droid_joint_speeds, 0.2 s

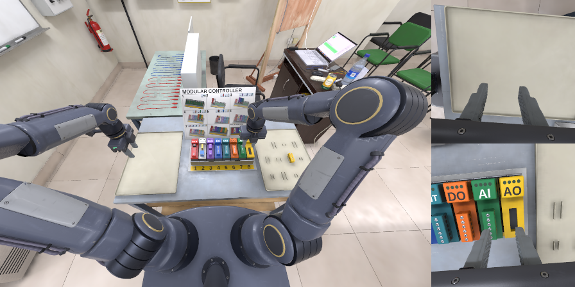R joints -10 29 -3 105 -24 51 24, 449 -181 145, 1 0 -100, -1 -100 0, 34. L joints 47 19 37 103 -35 62 -84, 412 359 180, 0 0 -100, 100 0 0, 42. Torso joints 526. Base. Head -2 54. Camera 45 -1 729, 58 -2 -81, -4 -100 0

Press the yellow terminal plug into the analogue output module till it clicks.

[0.52, -0.30, -0.09, -0.01, 0.05, 0.08, -0.72, 0.69, 0.00, 0.00, 0.00, 0.00, 0.00, 0.00, 0.00, 0.61, 0.000, 0.000, 0.000, 0.00, 0.00, 0.00]
